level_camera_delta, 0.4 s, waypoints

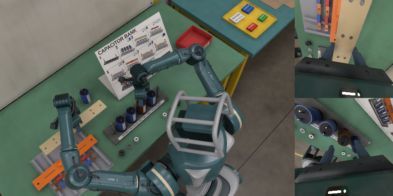R -50 1257 771, 1 100 0, -2 0 100, 64. L -350 1234 612, 0 100 -1, -70 1 72, 55. Base. Camera 1394, -1 85 52, 100 1 0

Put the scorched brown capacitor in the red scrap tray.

R500530500500500501500 L404574453499499500490 B500500500
